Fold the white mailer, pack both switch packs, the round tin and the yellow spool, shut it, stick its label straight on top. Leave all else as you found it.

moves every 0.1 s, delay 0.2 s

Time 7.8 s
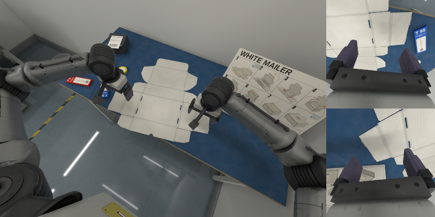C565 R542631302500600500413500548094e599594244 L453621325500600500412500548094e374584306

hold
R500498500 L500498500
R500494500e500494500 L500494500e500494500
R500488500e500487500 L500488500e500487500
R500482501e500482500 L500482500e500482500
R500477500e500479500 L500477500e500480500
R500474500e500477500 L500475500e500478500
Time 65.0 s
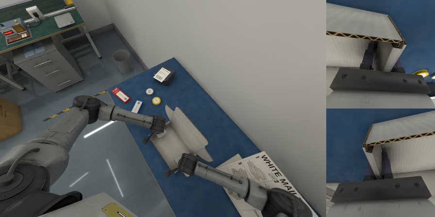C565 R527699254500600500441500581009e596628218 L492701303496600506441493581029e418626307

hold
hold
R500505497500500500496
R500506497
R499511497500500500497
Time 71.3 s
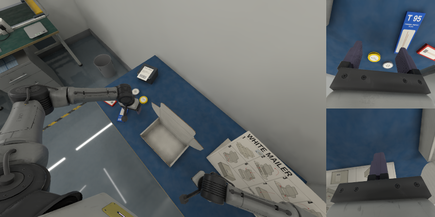C565 R541671235500600500440500580000e616612203 L452680332500600500404500527076e383604305

L465514513500494501500
L474511510500496500500
L485506505500498500500
hold
L500500500
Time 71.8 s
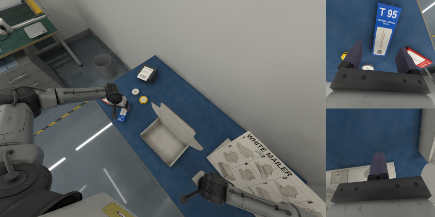C565 R541671235500600500440500580000e616612203 L434688339500600500402500518076e375601300

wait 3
L501500500
hold
L501500500
hold
hold
L500521501
L501541501
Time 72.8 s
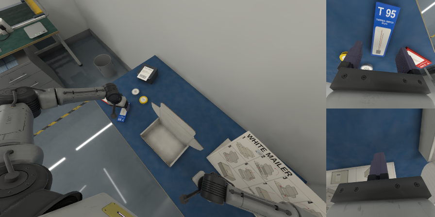C565 R541671235500600500440500580000e616612203 L433688339500600500402500518076e375600300

L502541499e515519502
L501528499
L499513501501500500500
L499504500
hold
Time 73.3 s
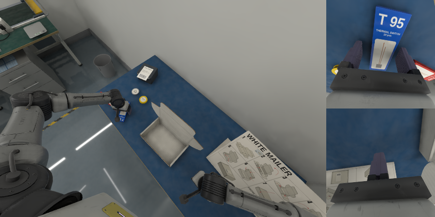C565 R541671235500600500440500580000e616612203 L434703339500600499402500518076e381608301

L500500500500500500471
hold
hold
hold
hold
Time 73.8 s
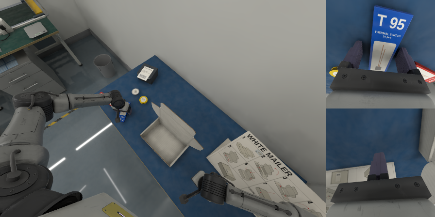C565 R541671235500600500440500580000e616612203 L434704339500600500402500518076e381609301

hold
L500498500
L500486500
L502473501500501500497
L511465506500505500500
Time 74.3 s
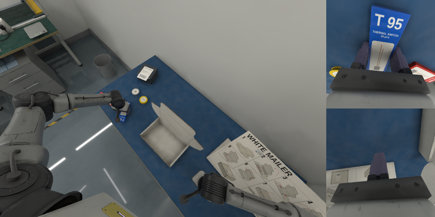C565 R541671235500600500440500580000e616612203 L434704339500600500402500518049e381609301

L523464512500510500500
L534474516500514500500
L539486518500517500500
L541493519500519500500
L541494520500519500500
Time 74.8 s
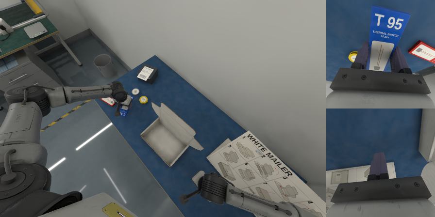C565 R541671235500600500440500580000e616612203 L442688343500600500405500531049e382604304

L541494520500518500500
L540493519500518500500
L536493515500519500500
L530494510500519500500e527498511
L520495502500519500500
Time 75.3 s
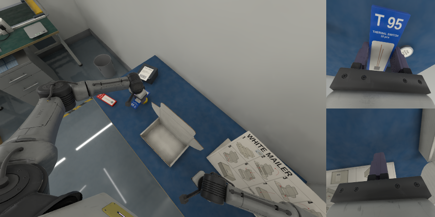C565 R541671235500600500440500580000e616612203 L465684354500600500422500562049e401609313

L510494494501518500500
L497495483501518500500
L487495475500518500500
L479496468500519500500
L476496465500519500500
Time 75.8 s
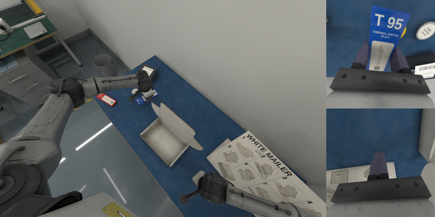C565 R541671235500600500440500580000e616612203 L474681353500600501448499586049e406608316

L478496463499518500500
L483497464499518500500
L493498465500518500500
L502498466500518500500
L512499467499519500500
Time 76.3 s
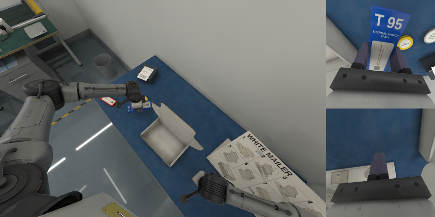C565 R541672235500600500440500580000e616612203 L463679334500600500481500598049e390603310

L520500468499519500500e513505505
L528500469500518500500
L533500469500518500500
L535500469500519500500
L534500469500519500500
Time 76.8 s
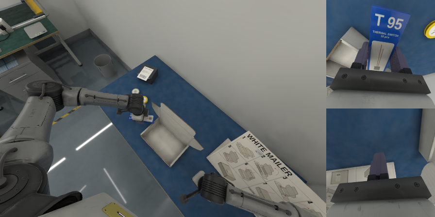C565 R541672235500600500440500580000e616612203 L470679316500600500516500599049e393605311

L534501470500518500500
L534501469500518500500
L534500469500519500500
L533500470500518500500e539509504
L528500475500515500500
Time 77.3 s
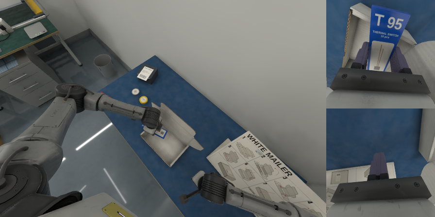C565 R541672235500600500440500580000e616612203 L489679299500600500550500587049e411614314

L521500481500512500500
L511500489
L503500496499502500500
hold
hold
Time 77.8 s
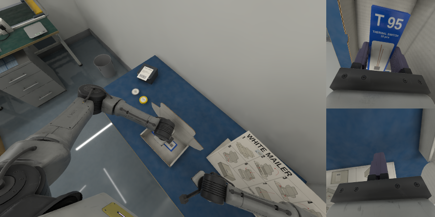C565 R541671235500600500440500580000e616612203 L502679287500600501570500572049e427618315

hold
hold
L500519501
L500539500
L499546498
L500543499
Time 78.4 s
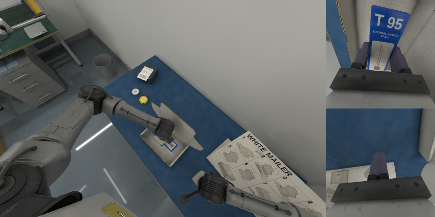C565 R541671235500600500440500580000e616612203 L502680287500600500570500571049e427619314

L500533501
L500522500501500500513
L500511500
hold
hold
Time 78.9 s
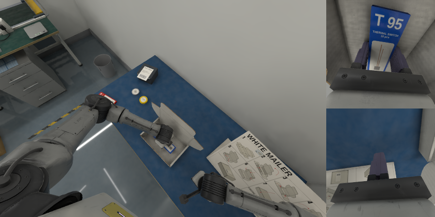C565 R541671235500600500440500580000e616612203 L502702287500600500570500571049e429627308

hold
hold
hold
hold
L500487500
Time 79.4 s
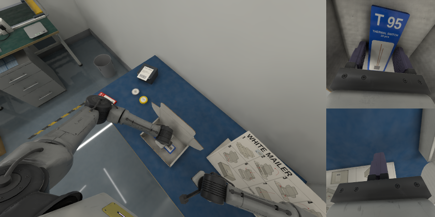C565 R541671235500600500440500580000e616612203 L502703287500600500570500571062e429627308

L500472500
L500459501
L498454501500500500514e494479515
L489458508
L479468516499499500500
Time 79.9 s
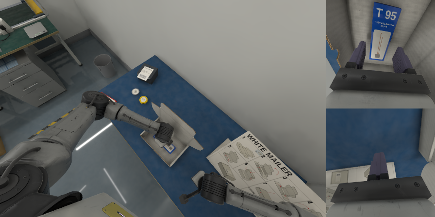C565 R541671235500600500440500580000e616612203 L502692287500600501570500571062e427623311

L468484524499498500500
L461499528500497500500
L458505531500497501500
L458505531500498501500
L458504531500498500500
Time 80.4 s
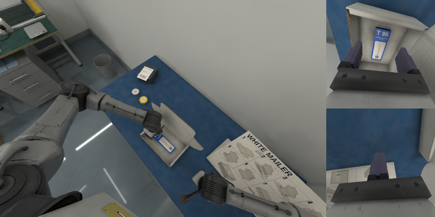C565 R541671235500600500440500580000e616612203 L486679298500600500568500574076e412612315

L458504531500497500500
L458504531500497500500
L459505531500498500500
L459505530500498500500
L458504531500497500500
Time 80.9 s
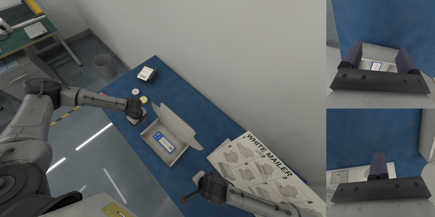C565 R541671235500600500440500580000e616612203 L464682315500600500564500577076e391602311

L458504531500497500500e480484492
L459504531500498500500e483484493
L459504531501498500500
L458504530501497500500
L458504530500497501500
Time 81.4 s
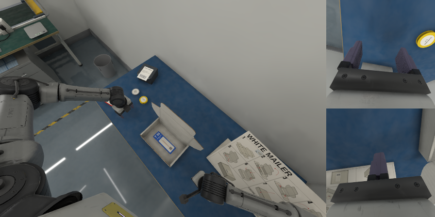C565 R541672235500600500440500580000e616612203 L441684332500600500561500579076e378594306

L458504531500498501500
L459504531500498500500
L459504531500497500500
L459504531500497500500
L460504530500498500500
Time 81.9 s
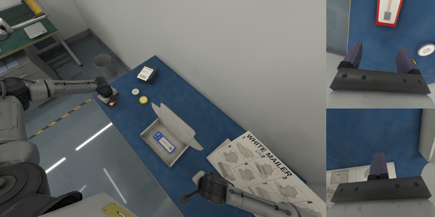C565 R541672235500600500440500580000e616612203 L418687349500600500557500582076e373591303

L466503525501498500500
L474503519
L486502511
hold
hold
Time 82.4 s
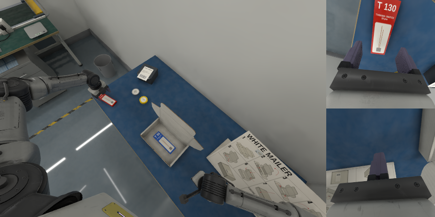C565 R541672235500600500440500580000e616612203 L400688363500600500554500584076e374592303

hold
L498521499500499501500e509510504
L497540499e519522508
L499540498
L499528499
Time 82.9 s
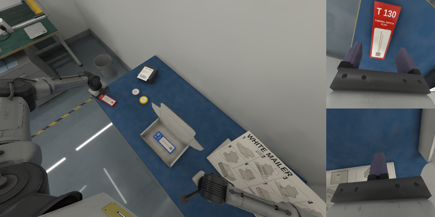C565 R541672235500600500440500580000e616612203 L399694363500600500553500585076e376594304

L498514500
hold
L500500500
L500500500499500500471
hold
hold
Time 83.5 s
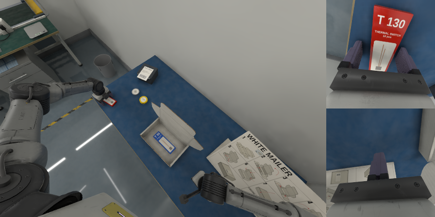C565 R541671235500600500440500580000e616612203 L398704363500600500553500585076e382602305

hold
hold
hold
L500498500
L500487500
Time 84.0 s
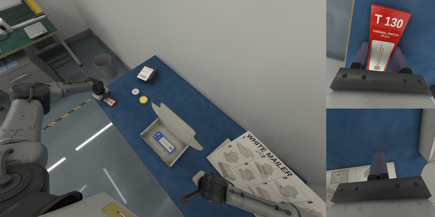C565 R541671235500600500440500580000e616612203 L399704363500600499553501585049e382602306

L501473500501500500497
L509464495
L520464487500501500500
L533474479499502500500
L542486473499502500500
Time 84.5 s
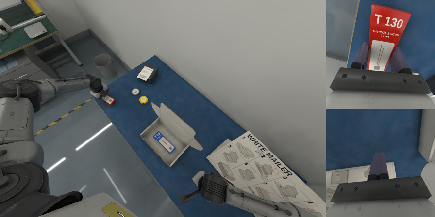C565 R541671235500600500440500580000e616612203 L400694362499600500553500585049e376595304

L544492471500502500500
L544493471500503500500e504499504
L544493472e507500506
L545493472499502499500e509503507
L544493471499503499500
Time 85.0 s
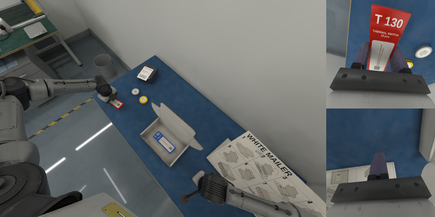C565 R541671235500600500440500580000e616612203 L419686349499600500556500583049e373590303

L543493471500503500500
L544493472500503500500
L545493471
L544494471500502500500
L543495470500503500500
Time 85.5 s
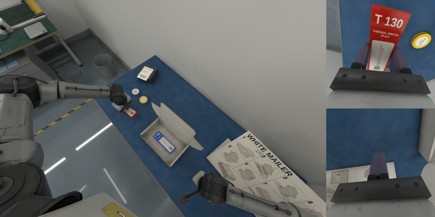C565 R541671235500600500440500580000e616612203 L445681332499600500561500580049e380594307

L542496469499503500500e527513511
L541497468499503500500e530513511
L541498467e532516510
L541499466500502499500e534518508
L540500466500503499500
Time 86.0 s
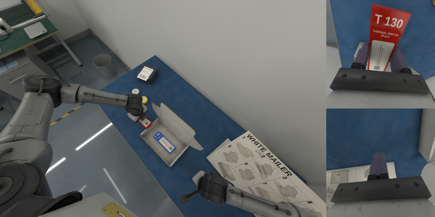C565 R541672235500600500440500580000e616612203 L469679315499600500564501577049e394601313

L540501465500503500500
L540501465500503500500
L538501465
L532501471500502500500
L525500478
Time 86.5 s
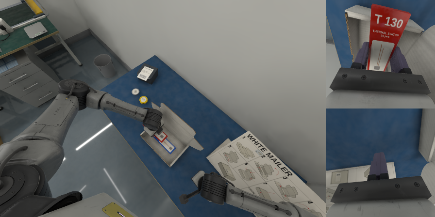C565 R541671235500600500440500580000e616612203 L491679296500600500568500573049e414612316

L514500489
L504500497
hold
hold
hold
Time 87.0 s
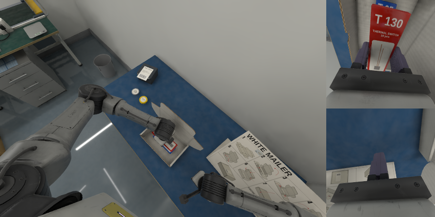C565 R541671235500600500440500580000e616612203 L502679287500600500569500572049e427617315

hold
L500517500
L499535500
L499541498
L500537499
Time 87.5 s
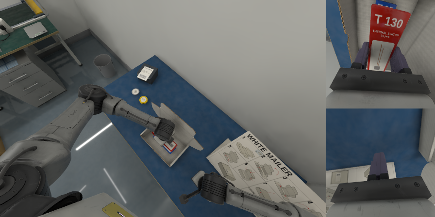C565 R541671235500600500440500580000e616612203 L502682287500600500569500572049e427618314

L500529500500501500500
L500519500500500500513e504504497
L500509501e503501499
hold
hold
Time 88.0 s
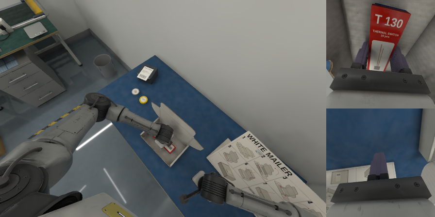C565 R541671235500600500440500580000e616612203 L501700286499600500569501572049e429625310

hold
hold
hold
hold
L500487500
L500473500
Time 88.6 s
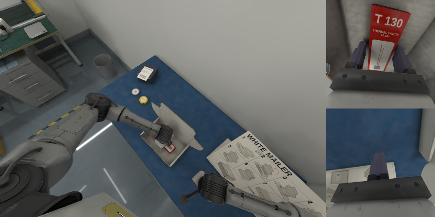C565 R541672235500600500440500580000e616612203 L501700287500600500569500572062e429625309

L500460501
L497455502500500500522
L487462512500499500500
L474475522500497501500
L465489530499495501500
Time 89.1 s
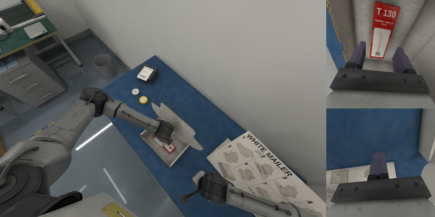C565 R541672235500600500440500580000e616612203 L501685287500600500569500572062e426619314

L463497533499495500500
L462500534500495500500
L462501534500495500500e463480497
L462501534500494500500e465480496
L462501535500494500500e467481494
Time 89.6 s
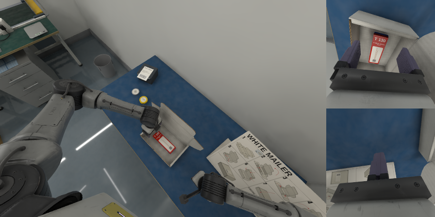C565 R541671235500600500440500580000e616612203 L483678303499600500564501577084e406609315

L463501536500495500500
L466502538501495500500
L474505542501494500500
L483508545500494500500
L494510548500494500500
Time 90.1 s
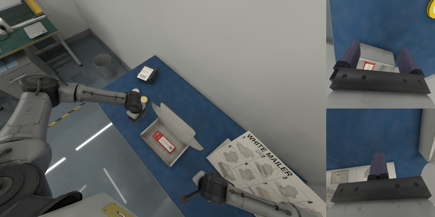C565 R541671235500600500440500580000e616612203 L463679322500600500555500583084e390599312

L503511549500494500500
L510513548500494500500
L514513546501495500500
L513512538501496501500
L511509529501497500500
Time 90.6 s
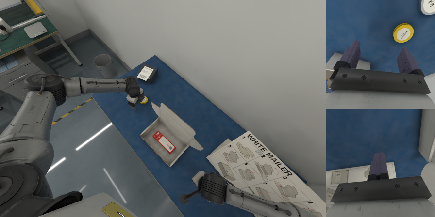C565 R541671235500600500440500580000e616612203 L461684348500600499545501589084e396601315

L506505516500498500500e516502505
hold
hold
hold
hold
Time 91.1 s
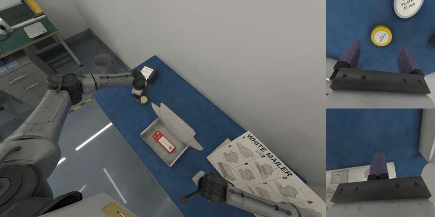C565 R541671235500600500440500580000e616612203 L465688361500600499541501591084e407604318

hold
L499521500
L499541500
L500541498
L500528499
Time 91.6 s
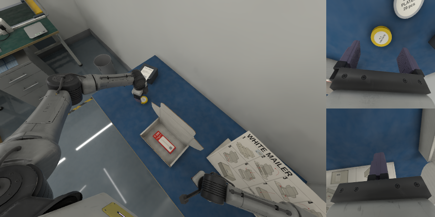C565 R541671235500600500440500580000e616612203 L465691361500600500541501591084e409606317

L499514501
hold
hold
L500500500500500500471
L500500500
hold
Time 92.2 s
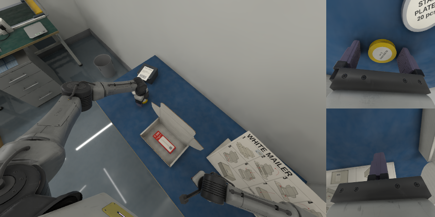C565 R541671235500600500440500580000e616612203 L464704361500600499541501591084e414613315

hold
hold
hold
hold
hold
L500498500
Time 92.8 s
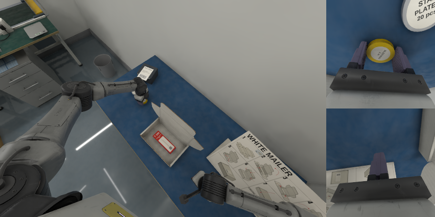C565 R541671235500600500440500580000e616612203 L464704361500600499541501591057e414613315

L500487500500500500497
L499474499
L496463491500501500500
L493461480500502500500e467474501
L490469466500504500500
